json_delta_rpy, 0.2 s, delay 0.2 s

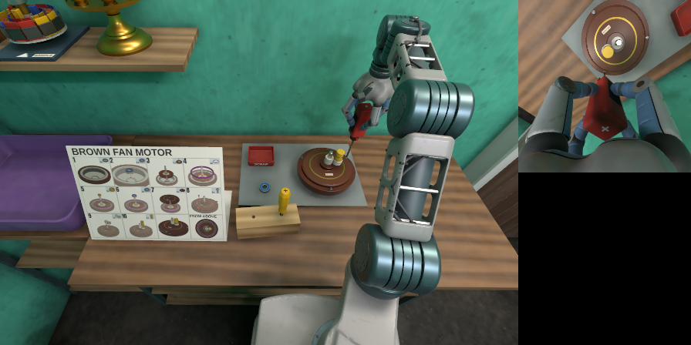R 680 -41 1051, 0 0 -100, 97 25 0, 34, tips 0 -26 156, 27 0 157, 0 27 157, -27 0 156. Base. Head 9 51. Camera 16 175 1556, 62 10 -78, 16 -99 0

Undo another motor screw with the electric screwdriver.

{"arm": {"position": {"x": 0.3, "y": 0.1, "z": -4.5}, "grip": 0.12}}
